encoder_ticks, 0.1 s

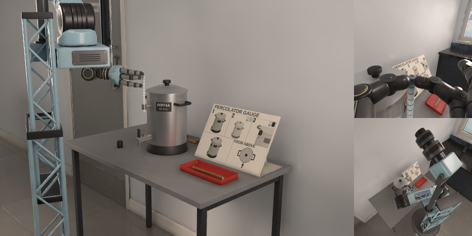R joints -97 67 -20 128 -68 65 -84, 412 280 1186, 89 -45 -5, -45 -89 0, 6, tips 0 -17 158, 30 94 176, 0 12 161, -30 95 176. Torso joints 838. Base. Camera -147 -1867 1519, 32 92 -24, 94 -33 0
946,2815,1815,3503,1269,2783,1089,6,0,-17,158,30,94,176,0,12,161,-30,95,176,838,0,0,2048

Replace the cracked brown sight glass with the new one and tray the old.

955,2865,1830,3469,1275,2779,1105,0,0,-5,150,30,94,176,0,-6,149,-30,95,176,838,0,0,2048
